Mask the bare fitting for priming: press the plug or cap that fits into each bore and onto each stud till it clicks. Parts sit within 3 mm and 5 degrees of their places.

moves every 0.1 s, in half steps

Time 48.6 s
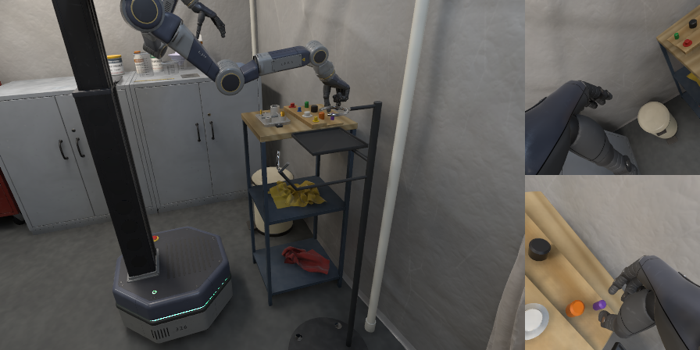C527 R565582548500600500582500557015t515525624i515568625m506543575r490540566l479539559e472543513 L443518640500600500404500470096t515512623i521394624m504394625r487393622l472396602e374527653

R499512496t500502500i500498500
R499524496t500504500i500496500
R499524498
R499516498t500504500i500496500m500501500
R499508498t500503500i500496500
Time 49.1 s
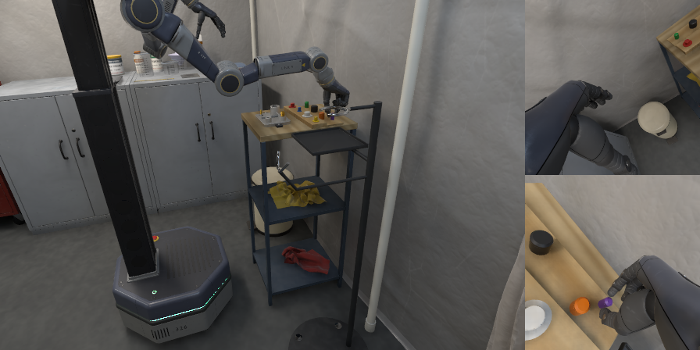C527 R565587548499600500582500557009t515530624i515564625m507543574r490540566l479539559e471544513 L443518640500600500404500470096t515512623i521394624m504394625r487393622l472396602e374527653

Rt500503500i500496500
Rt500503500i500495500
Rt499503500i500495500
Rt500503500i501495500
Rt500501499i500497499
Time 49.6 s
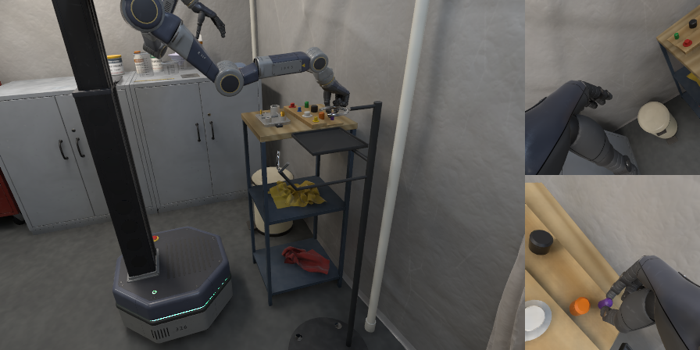C527 R565587548500600500582500557004t515533624i516559626m507544574r490540566l479539559e471544512 L443518640500600500404500470096t515512623i521394624m504394625r487393622l472396602e374527653

R497490497t501508498i501492497m500500498r500501498l500501499
R497478497t502514496i502487495m500500497r500500497l500500497
R497462497t502515495i502487495m500500497r500500497l501500497
R492450499t502516495i503486495m500500497r500500497l501501497
R464450507t502515495m500500497r500500497l501501498e482510516
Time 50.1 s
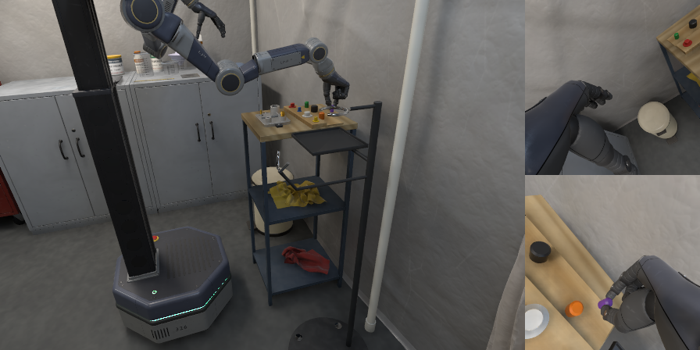C527 R564578549500600500582500557001t515534624i517558625m507544571r490540562l479540556e471543513 L443518640500600500404500470096t515512623i521394624m504394625r487393622l472396602e374527653

R435458517m500500497r500500497l500500498
R415474521i501485494m500500497r500500497l500500498
R405488524
R400498526m500500497r500501497l500501498
R402500524
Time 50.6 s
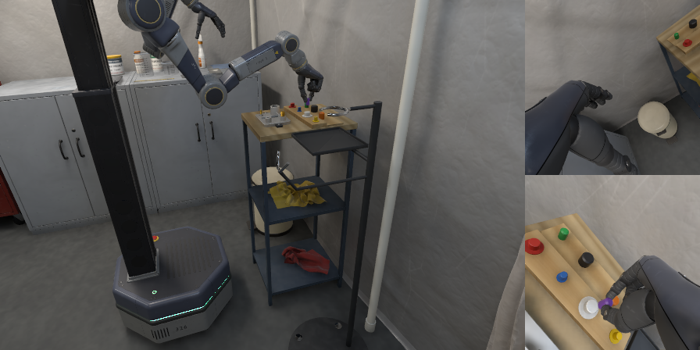C527 R540573555500600500582499557001t515534624i516557625m507544566r490540558l478540553e456554515 L443518640500600500404500470096t515512623i521394624m504394625r487393622l472396602e374527654

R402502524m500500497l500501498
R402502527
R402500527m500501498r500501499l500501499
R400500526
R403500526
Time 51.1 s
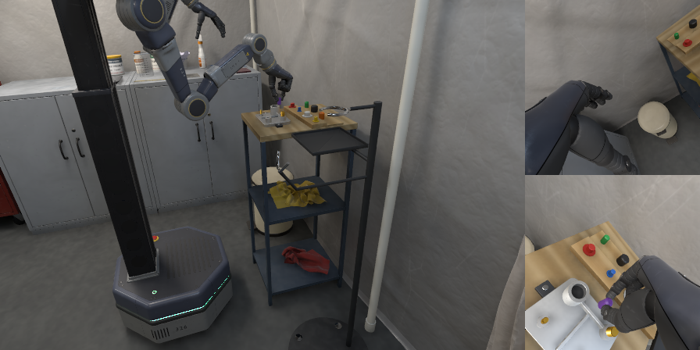C527 R513573563500600500582500557002t515534624i516557625m507545563r490542556l478542551e440563510 L443518640500600500404500470096t515512623i521394624m504394625r487393622l472396602e374527654

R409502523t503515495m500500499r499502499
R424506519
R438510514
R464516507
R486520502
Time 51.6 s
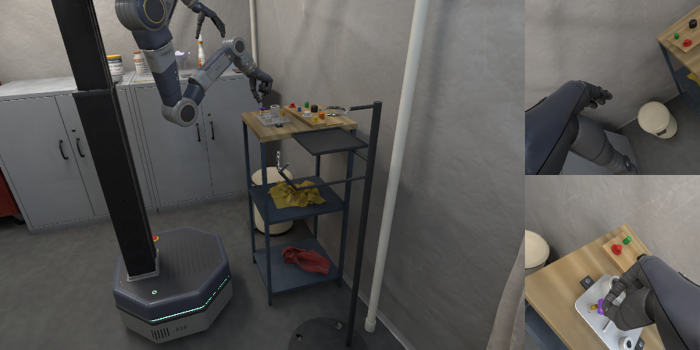C527 R497576568500600500582500557000t517540622i517551623m507545563r490543556l478542551e431566504 L443518640500600500404500470096t515512623i521394624m504394625r487393622l472396602e374527654

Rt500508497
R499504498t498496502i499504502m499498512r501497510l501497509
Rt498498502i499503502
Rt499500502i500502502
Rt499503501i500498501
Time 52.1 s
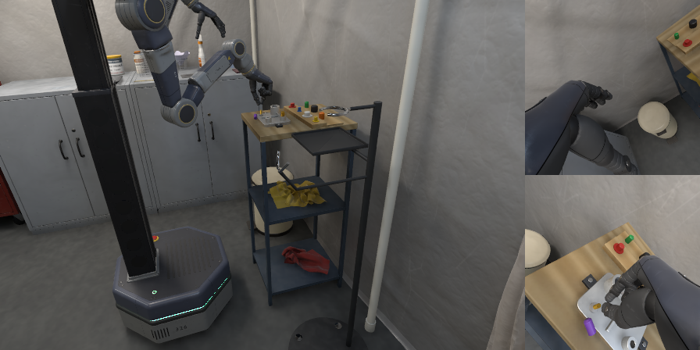C527 R496577568500600500582500557000t515538624i516554625m506543574r491540565l479539559e431567503 L443518640500600500404500470096t515512623i521394624m504394625r487393622l472396602e374527654

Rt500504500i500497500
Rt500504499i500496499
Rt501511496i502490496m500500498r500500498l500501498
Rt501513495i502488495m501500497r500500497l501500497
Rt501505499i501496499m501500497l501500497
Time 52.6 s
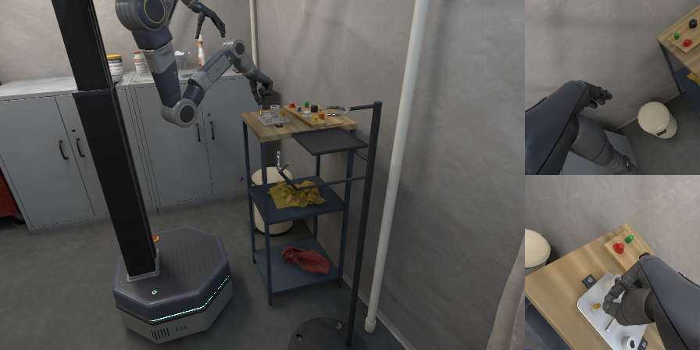C527 R496577568500600500582500557000t515542624i517552625m506543572r491540563l479539558e431567503 L443518640500600500404500470096t515512623i521394624m504394625r487393622l472396602e374527654

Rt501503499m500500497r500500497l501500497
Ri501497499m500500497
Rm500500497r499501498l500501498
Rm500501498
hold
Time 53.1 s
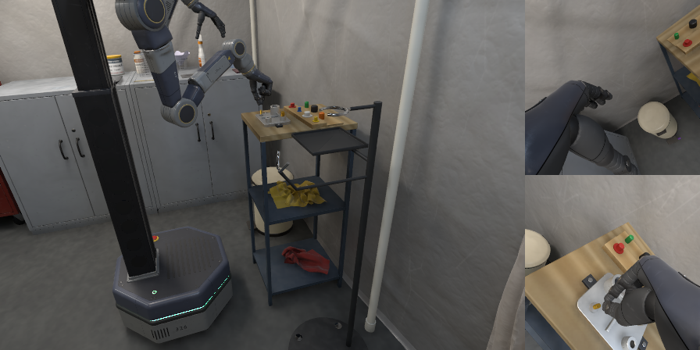C527 R496577568500600500582500557000t515541624i517553625m506543568r490541560l479540555e431567503 L443518640500600500404500470096t515512623i521394624m504394625r487393622l472396602e374527654

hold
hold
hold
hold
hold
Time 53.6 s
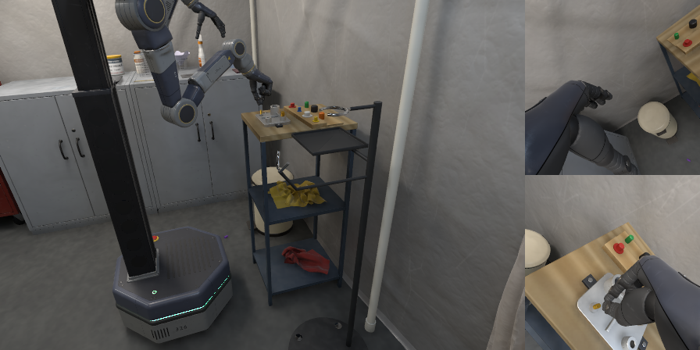C527 R496577568500600500582500557000t515541624i517553625m506544568r490541560l479540555e431567503 L443518640500600500404500470096t515512623i521394624m504394625r487393622l472396602e374527654

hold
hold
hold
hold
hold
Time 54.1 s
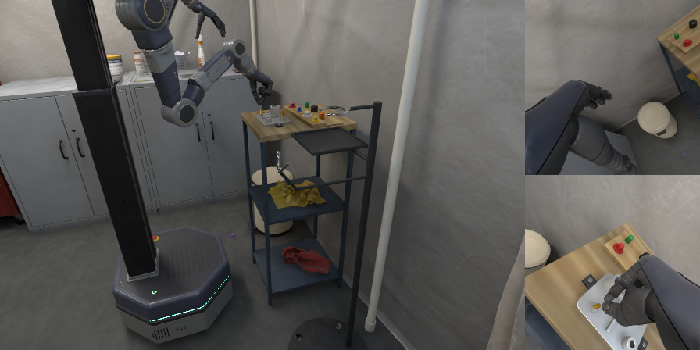C527 R496577568500600500582500557000t515541624i517553625m506544568r490541560l479540555e431567503 L443518640500600500404500470096t515512623i521394624m504394625r487393622l472396602e374527654

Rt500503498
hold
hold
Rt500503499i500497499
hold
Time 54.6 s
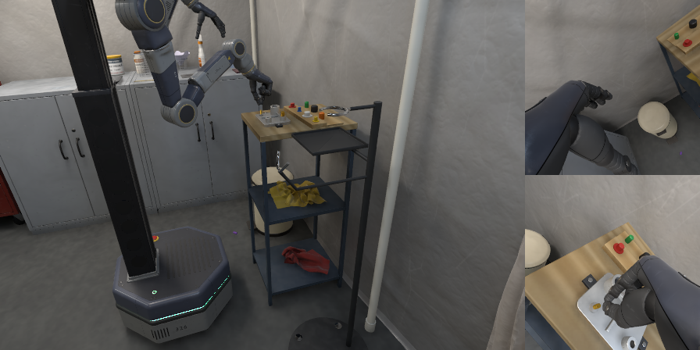C527 R496577568500600500582500557000t515541623i517552625m506544568r490541560l479540555e431567503 L443518640500600500404500470096t515512623i521394624m504394625r487393622l472396602e374527654

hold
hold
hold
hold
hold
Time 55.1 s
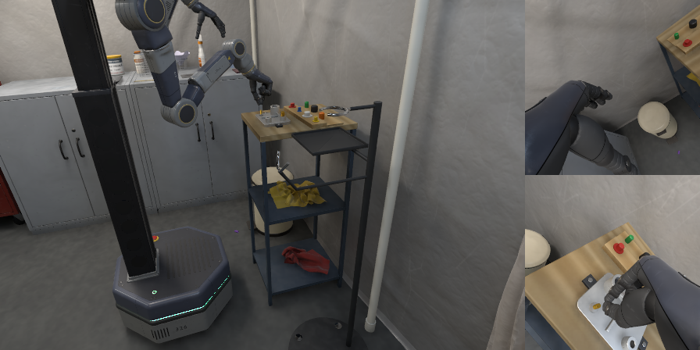C527 R496577568500600500582500557000t515541624i517552625m506544568r490541560l479540555e431567503 L443518640500600500404500470096t515512623i521394624m504394625r487393622l472396602e374527654

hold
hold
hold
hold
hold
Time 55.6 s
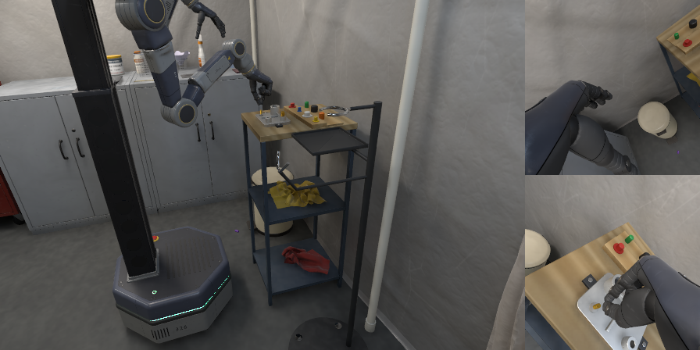C527 R496577568500600500582500557000t515541624i517552625m506544568r490541560l479540555e431567503 L443518640500600500404500470096t515512623i521394624m504394625r487393622l472396602e374527654

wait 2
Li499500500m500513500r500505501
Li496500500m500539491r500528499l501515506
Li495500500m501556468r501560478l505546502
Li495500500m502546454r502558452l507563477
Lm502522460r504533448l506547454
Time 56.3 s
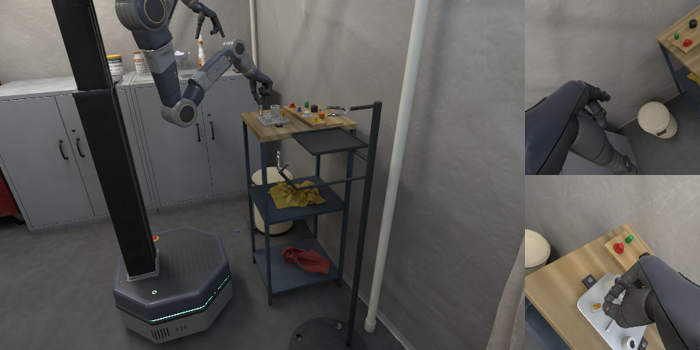C527 R496577568500600500582500557000t515541624i517552625m506544568r490541560l479540555e431567503 L443518640500600500404500470078t515512623i517395624m505444605r486441611l474429608e374527654

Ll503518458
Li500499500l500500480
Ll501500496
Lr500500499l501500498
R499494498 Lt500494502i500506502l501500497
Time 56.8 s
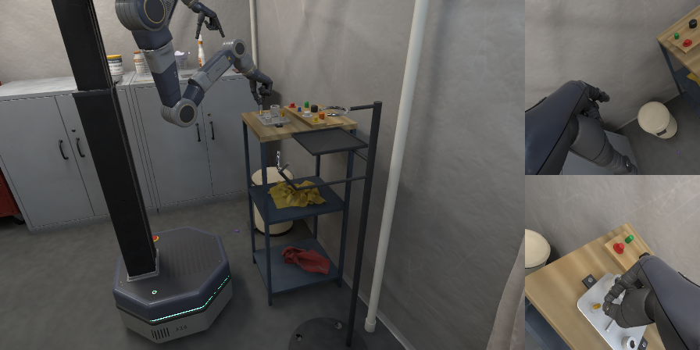C527 R496577568500600500582500557000t515541624i517552625m506544568r490541560l479540555e431567503 L443518640500600500404500470072t515512623i515395624m506456575r490460567l479462562e374527654

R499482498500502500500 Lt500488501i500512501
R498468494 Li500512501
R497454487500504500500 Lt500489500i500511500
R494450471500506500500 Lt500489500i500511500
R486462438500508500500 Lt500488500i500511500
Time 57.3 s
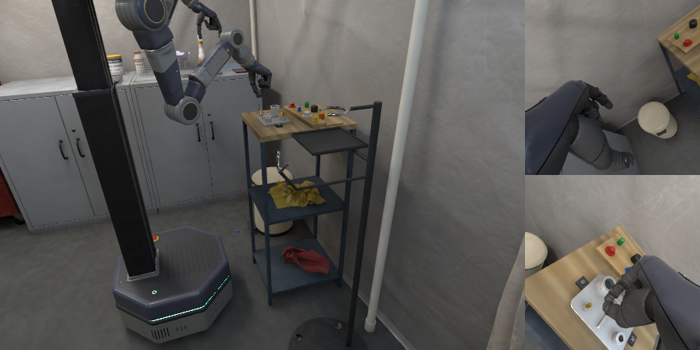C527 R496568565500600500584500555000t515541624i517552625m506544568r490541560l479540555e433566506 L443518640500600500404500470047t515496625i515412626m506456575r490460566l479461560e374527654

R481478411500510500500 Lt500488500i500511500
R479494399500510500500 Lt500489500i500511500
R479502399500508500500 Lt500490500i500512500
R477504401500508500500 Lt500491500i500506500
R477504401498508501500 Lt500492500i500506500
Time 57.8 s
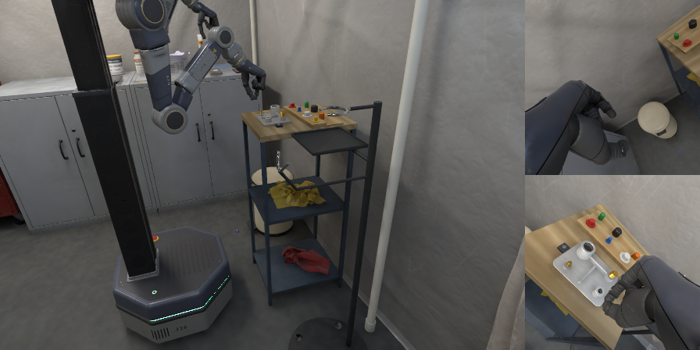C527 R490566539500600501588499547000t515541624i517552625m506544568r490541560l479540555e423569492 L443518640500600500404500471022t515479625i515429626m506456574r490460566l479461560e374527654

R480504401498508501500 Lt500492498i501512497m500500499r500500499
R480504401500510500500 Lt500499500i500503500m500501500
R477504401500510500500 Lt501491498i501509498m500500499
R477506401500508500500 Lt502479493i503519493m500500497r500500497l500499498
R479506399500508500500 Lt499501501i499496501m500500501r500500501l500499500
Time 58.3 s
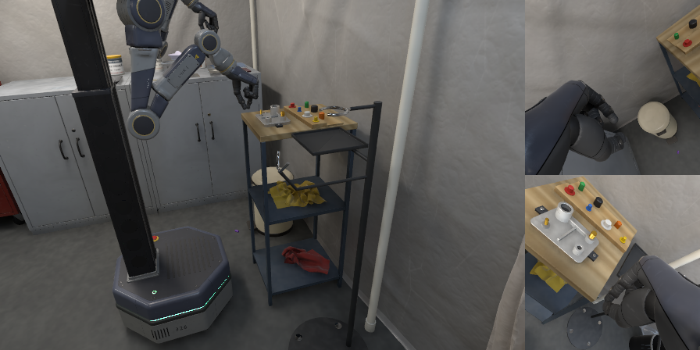C527 R485567512500600501592500539000t515541624i517552625m506544568r490541560l479540555e407567480 L443518640500600500404500470000t516466622i517444623m506456573r490460565l479461559e374527654

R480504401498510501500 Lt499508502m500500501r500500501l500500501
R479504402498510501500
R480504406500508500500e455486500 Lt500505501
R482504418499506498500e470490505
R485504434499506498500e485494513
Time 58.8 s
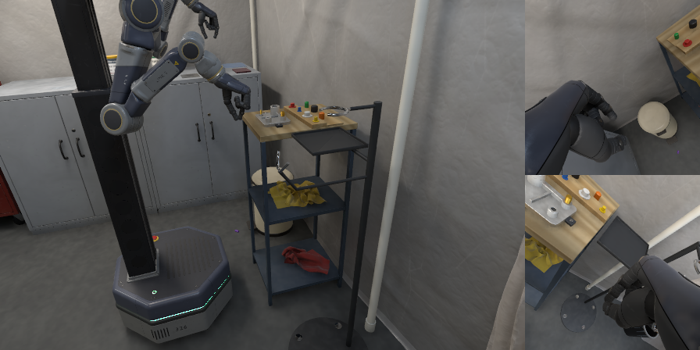C527 R479568486500600500595499532000t515541624i517552625m506544568r490541560l479540555e395563479 L443518640500600500404500471014t515474624i515433626m507456574r490460566l479461560e374527654

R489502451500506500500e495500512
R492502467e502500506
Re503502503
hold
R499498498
